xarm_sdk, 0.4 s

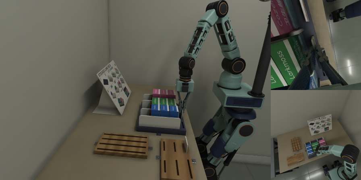R 347 205 61, -1 1 -100, -100 0 1, 4. Base. Camera 514 1277 570, 10 -93 -35, -99 -11 2
arm.set_servo_cartesian([347.4, 204.7, 61.0, 179.6, 0.8, -90.1])
arm.set_gripper_position(23)
base.move(0.0, 0.0, 0.0)

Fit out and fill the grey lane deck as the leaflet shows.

arm.set_servo_cartesian([347.4, 204.6, 50.8, 179.7, 0.8, -90.2])
arm.set_gripper_position(0)
base.move(0.1, -0.1, 0.0)
